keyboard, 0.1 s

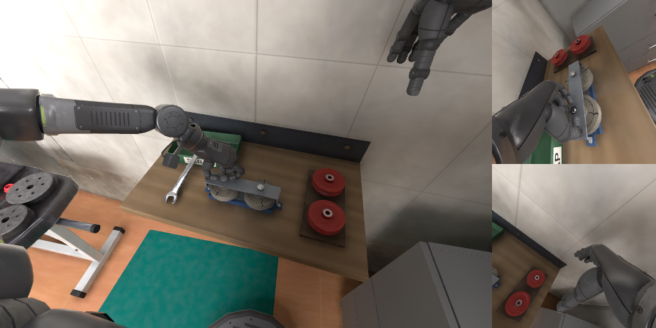R 249 151 342, 0 100 0, 24 0 97, 96, tips 15 -12 123, 21 106 124, 4 106 125, -13 107 122, -28 104 102. L -70 470 378, 0 100 0, -100 0 -2, 16, tips 17 -25 106, 17 -68 108, 6 -44 74, -10 -40 66, -22 -39 59. Base. Head 14 46. Camera 1415, -1 73 68, 100 2 0

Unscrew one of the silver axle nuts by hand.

L> e10
